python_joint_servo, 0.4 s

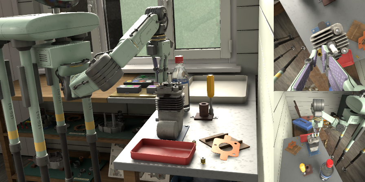R joints 26 105 -55 117 121 -112 -166, 509 202 236, 0 0 -100, 100 -5 0, 12. Torso joints 615. Base. Camera 1313 -813 536, -65 71 -26, 75 66 -8
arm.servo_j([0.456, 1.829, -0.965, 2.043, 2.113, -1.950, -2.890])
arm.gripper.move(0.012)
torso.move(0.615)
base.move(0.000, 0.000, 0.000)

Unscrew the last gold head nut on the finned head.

arm.servo_j([0.558, 1.976, -1.037, 2.043, 2.191, -1.805, -2.272])
arm.gripper.move(0.027)
torso.move(0.614)
